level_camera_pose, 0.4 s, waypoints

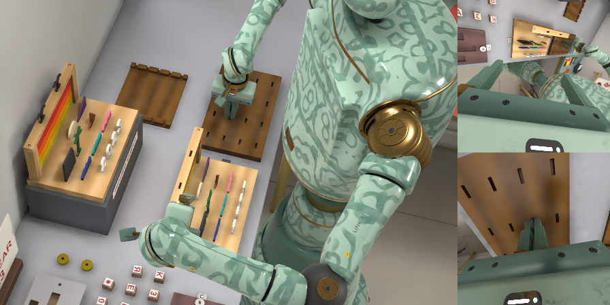R 147 1609 1357, 0 100 0, -97 0 23, 5. L 22 1324 809, 15 76 63, 19 -64 74, 110. Base. Camera 1628, 7 80 60, 100 -9 0
R537902589500600500403500523005 L506831452515576563519436574110 B500500500

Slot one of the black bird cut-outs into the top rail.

R536893587500600500403500523000 L505831452
